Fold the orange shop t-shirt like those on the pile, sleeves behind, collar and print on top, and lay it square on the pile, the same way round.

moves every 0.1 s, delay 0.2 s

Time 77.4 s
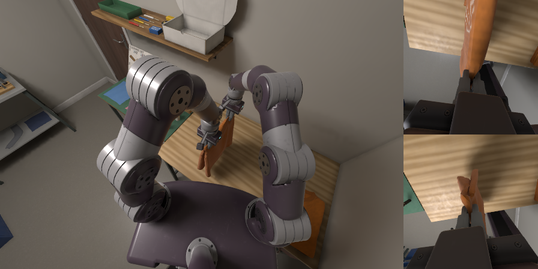C557 R540655379500600500581500442008e550559319 L512655337500600500582499442009e489542302

B471458450
R505498496 B465452442
B462448437
B460447434
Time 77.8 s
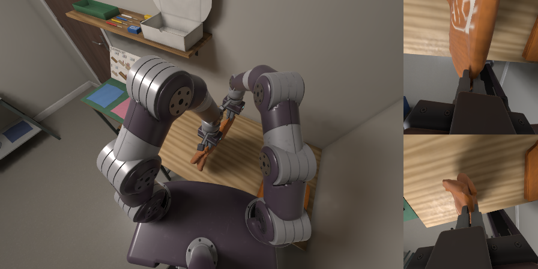C557 R541655378500600500581500442008e552559317 L512655337500600500582500442009e491542301

B460447434
B462449436
B465453441
L498499500500501500500 B470458448
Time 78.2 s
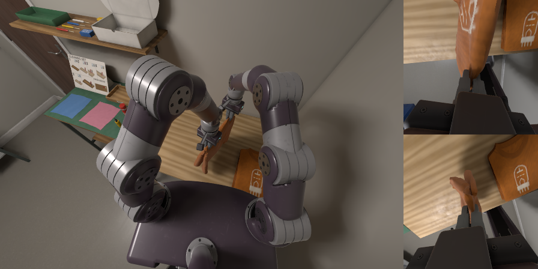C557 R540655379500600500582500442007e550559318 L511655337500600500582500442009e489542302

R497499500500500499500 B476465458
L496500501 B483475470
B490486482
hold
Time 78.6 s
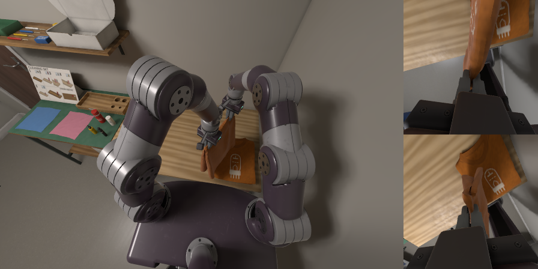C556 R539655380500600500582500442007e546559322 L510654338499600500581501442009e485542305

R495500502
hold
hold
hold
